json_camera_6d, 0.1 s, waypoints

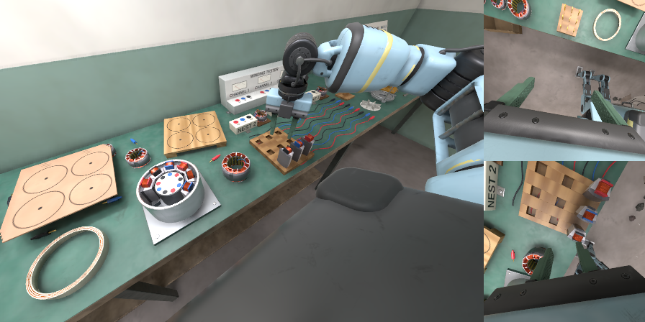R 123 -90 502, -1 67 74, 94 26 -22, 44. L -438 178 -119, 0 67 75, 81 -44 39, 110. Base. Head -36 48. Camera 464, 0 -67 -74
{"right": {"position": [0.123, -0.090, 0.502], "rotation": [0.340, -0.697, 0.631, 0.941, 0.258, -0.221], "gripper": 0.044}, "left": {"position": [-0.438, 0.178, -0.119], "rotation": [-0.588, -0.604, 0.539, 0.809, -0.437, 0.393], "gripper": 0.110}, "base": [0.000, 0.000, 0.000], "head": [-0.628, 0.838]}

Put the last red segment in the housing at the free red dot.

{"right": {"position": [0.237, -0.118, 0.539], "rotation": [0.806, -0.438, 0.397, 0.591, 0.600, -0.539], "gripper": 0.044}, "left": {"position": [-0.438, 0.177, -0.119], "rotation": [-0.587, -0.602, 0.541, 0.809, -0.437, 0.393], "gripper": 0.110}, "base": [0.000, 0.000, 0.000], "head": [-0.620, 0.832]}
